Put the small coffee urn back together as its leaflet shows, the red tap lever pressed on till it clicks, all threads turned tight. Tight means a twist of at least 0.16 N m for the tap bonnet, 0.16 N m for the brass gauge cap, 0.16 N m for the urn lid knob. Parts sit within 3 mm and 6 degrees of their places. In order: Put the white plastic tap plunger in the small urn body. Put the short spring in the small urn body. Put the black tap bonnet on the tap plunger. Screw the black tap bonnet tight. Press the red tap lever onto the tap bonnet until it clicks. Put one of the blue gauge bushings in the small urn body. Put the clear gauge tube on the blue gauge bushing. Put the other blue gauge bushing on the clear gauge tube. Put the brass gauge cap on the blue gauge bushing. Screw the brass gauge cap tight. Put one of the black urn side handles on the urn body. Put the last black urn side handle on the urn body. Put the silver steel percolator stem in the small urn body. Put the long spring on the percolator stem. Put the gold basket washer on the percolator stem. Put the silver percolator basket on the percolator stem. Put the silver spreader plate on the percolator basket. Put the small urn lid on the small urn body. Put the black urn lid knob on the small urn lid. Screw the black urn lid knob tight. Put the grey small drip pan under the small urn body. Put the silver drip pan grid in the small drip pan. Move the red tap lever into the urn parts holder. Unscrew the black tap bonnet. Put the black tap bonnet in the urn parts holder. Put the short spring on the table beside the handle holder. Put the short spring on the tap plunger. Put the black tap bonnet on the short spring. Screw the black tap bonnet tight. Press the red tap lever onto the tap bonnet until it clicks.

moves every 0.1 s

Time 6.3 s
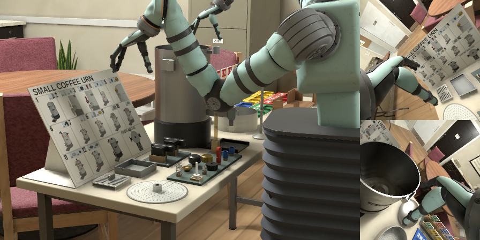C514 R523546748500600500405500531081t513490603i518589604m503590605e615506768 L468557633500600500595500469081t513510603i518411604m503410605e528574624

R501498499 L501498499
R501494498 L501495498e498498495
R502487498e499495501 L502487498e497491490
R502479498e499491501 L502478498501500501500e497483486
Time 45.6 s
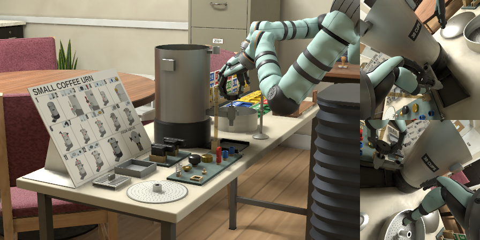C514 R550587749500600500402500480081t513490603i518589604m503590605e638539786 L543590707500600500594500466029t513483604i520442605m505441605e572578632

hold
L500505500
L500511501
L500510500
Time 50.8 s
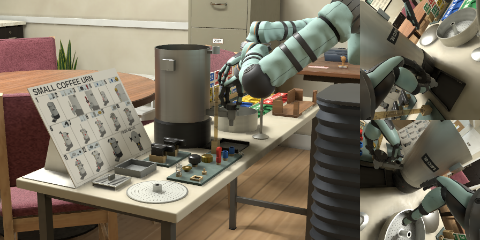C514 R550587749500600500402500480081t513490603i518589604m503590605e638539786 L544599707499600499562500422029t514481604i520440605m505439605e553562617

L501499498500556499500
L500499498500555499500
L499499498500554498500
L499499499501555499500
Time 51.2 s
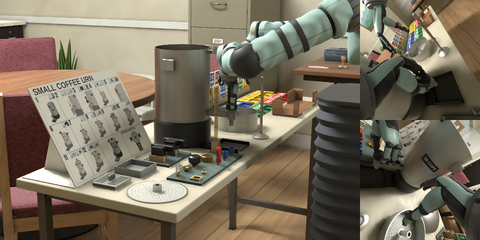C514 R550587749500600500402500480081t513490603i518589604m503590605e639539786 L544599707499600499484498401029t513481604i520440605m504439605e544549612

L499499499501554499500e497495525
L499499499500555499500
L500498500500551499500t500489497i499507498m501507498
L500498500501531499500t500496500i500502500m500502500
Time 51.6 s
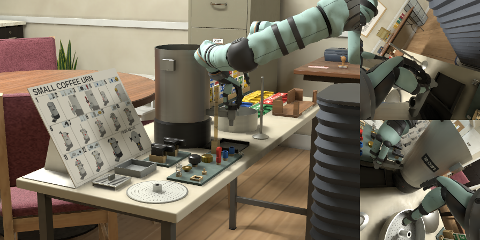C514 R550587749500600500402500480081t513490603i518589604m503590605e638539786 L543599707500600500420500440030t513482604i520441605m505439605e543546625

Lt500501500i500499500m500499500
Li500498500
L501498499500496501500t499501500i500498500m500498500
L501498500499477501500t499502500i500498500m500497500
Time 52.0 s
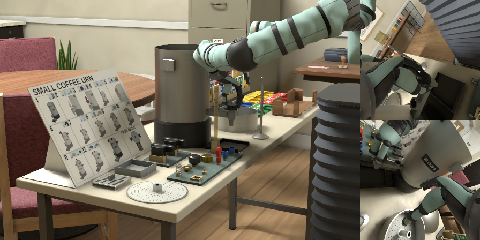C514 R550587749500600500402500480081t513490603i518589604m503590605e639539786 L543599707499600500423499436034t513484605i521438605m505437605e544546626

L501498500499456500500t499504500i500497500m500496500
L501498499501448500500i500497500m500498500
L501498498501447500500
L502499499501447500500t500501500i499499500e505508483
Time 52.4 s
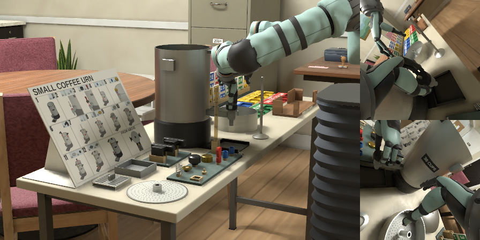C514 R550587749500600500402500480081t513490603i518589604m503590605e639539786 L543599707500600498490498401040t513487605i521435605m505434605e543546613

L502499500501446501500
L502498501501445501500m501500500
L501497501501445501500
L500498500501446501500
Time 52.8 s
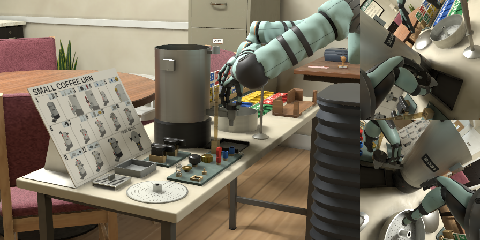C514 R550587749500600500402500480081t513490603i518589604m503590605e638539786 L543599707501600500567499426040t513487605i520435605m505434605e548555614

L500498500500446501500
L501498500500445502500
L501498500499445502500t500497500i500503500m500503500
L501498501499446501500t500495500i500505500m500505500
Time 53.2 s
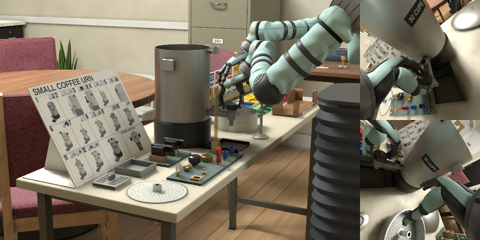C514 R550587749500600500402500480081t513490603i518589604m503590605e638539786 L543598707502600501600498499038t513486605i520436605m506436605e562570631

L501498501499450502500t500495500i500505500m500505500
L503500499498468502500t500495500i500505500m500505500
L503501498498488501500t501500500i500505500m500505500
Lt501497499i500502499m500503499
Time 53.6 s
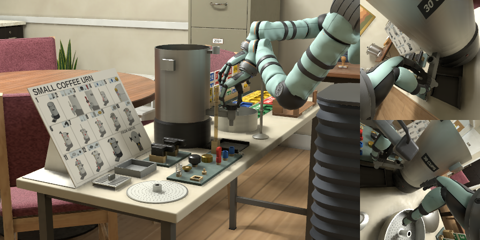C514 R550587749500600500402500480081t513490603i518589604m503590605e638539786 L543599707501600500593499538032t512484605i520440606m506439606e580577646

Lt501491498i499505499m499506498
Lt501483496i499507498m499507497
Lt501483496m499507497
L502499499500504500500t501483496i499508498m500508497
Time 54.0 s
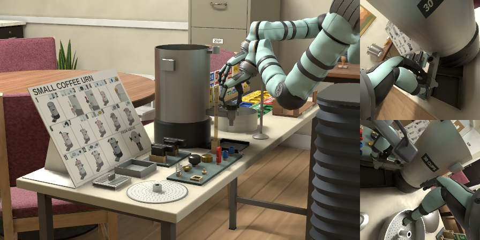C514 R550587749500600500402500480081t513490603i518589604m503590605e638539786 L543599708500600500593500537030t513482604i520440605m505440605e581577646

L501499499500523500500
L500499498500543500500t500485497i499509498
L500499498500552499500t501487498m500509498
L500499498500555498500t501485497
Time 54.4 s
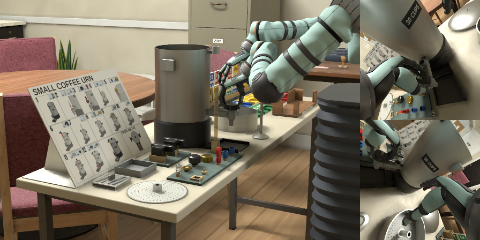C514 R550587749500600500402500480081t513490603i518589604m503590605e638539786 L543599708499600500596500474030t513482604i520441605m506440605e561569630

L501499498500556499500
L501499498500555499500t500484496
L501499498500555499500
L501500498500555499500
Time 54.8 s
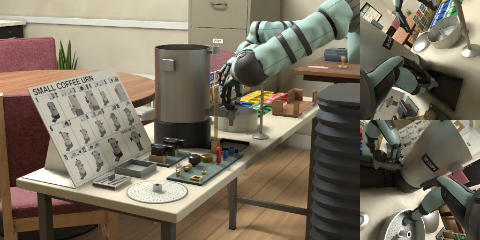C514 R550587749500600500402500480081t513490603i518589604m503590605e639539786 L544599707499600499544499410029t512482604i520440605m506439605e547554614

L501500498500555499500
L500499498500555499500
L499499498500554499500
L499499499500554499500
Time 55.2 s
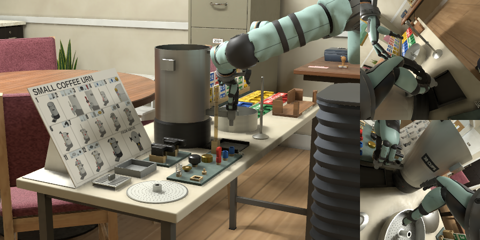C514 R550587749500600500402500480081t513490603i518589604m503590605e639539786 L543599707499600499464498407029t512481604i520440605m506439605e541542614

L500499500500555499500
L500499500501551498500t500489498i499507499m500508498
L500498500501532499500t500496500i500502500m500503500
Lt499500500i500499500m500499500
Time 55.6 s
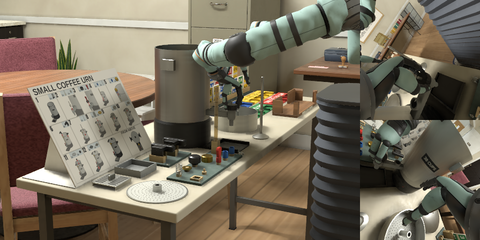C514 R550587749500600500402500480081t513490603i518589604m503590605e638539786 L543599707500600501418500443031t513483605i521440605m506439606e542543627

L501498499499501500500t500501500i500498500m500498500
L501498499499495500500t499501500i500498500m500498500
L501499500500476500500t499502500i500498500m500497500
L501499499500457501500t499503500i500497500m500496500
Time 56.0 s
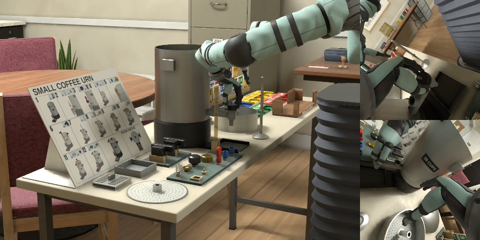C514 R550587749500600500402500480081t513490603i518589604m503590605e639539786 L543599707500600499435499424036t512485605i521437605m506436606e542543624

L501498498500448501500m500497500e498498467
L501498498501446500500t500502500
L502498499501447500500t501501500
L503498500501447500500
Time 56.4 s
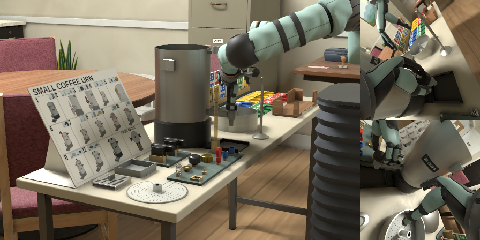C514 R550587749500600500402500480081t513490603i518589604m503590605e639539786 L543599707500600498510498401040t512487605i521435605m506434606e541542612

L501498502501446501500i499499500
L500498501501445501500
L500497501501445501500
L500497500500445502500
